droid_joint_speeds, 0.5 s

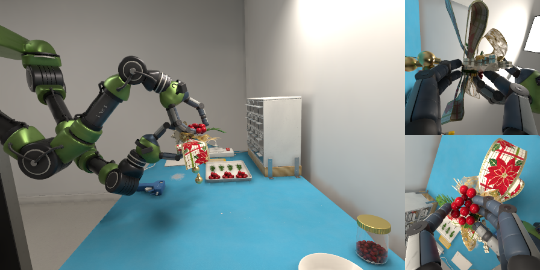R joints -5 40 97 17 -77 148, 763 -139 274, 45 -3 -89, -73 -59 -35, 40, tips 0 -47 145, 12 9 146, -12 12 148. L joints -40 38 43 31 78 136, 736 -121 245, 96 14 23, -25 11 96, 39, tips 0 28 145, 12 -28 147, -12 -27 147. Torso joints 545. Camera 808 -790 364, -3 99 -17, 100 2 -6

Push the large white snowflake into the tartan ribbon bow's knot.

[0.00, 0.00, 0.00, 0.00, 0.00, 0.00, 0.80, 0.000, 0.000, 0.000, 0.000, 0.000, 0.000, 0.000, 0.000, 0.000, 0.00, 0.00, 0.01, 0.00, 0.00, 0.00, 0.69, 0.000, 0.000, 0.000, 0.000, 0.000, 0.000, 0.000, 0.000, 0.000, 0.000]
